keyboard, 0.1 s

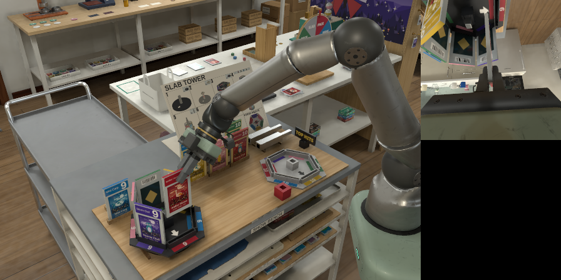R -95 639 845, -56 71 -43, 61 0 -79, 6. Base. Camera 1741, -1 53 85, 100 2 0

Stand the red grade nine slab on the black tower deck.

> d3 f12 s7 x6
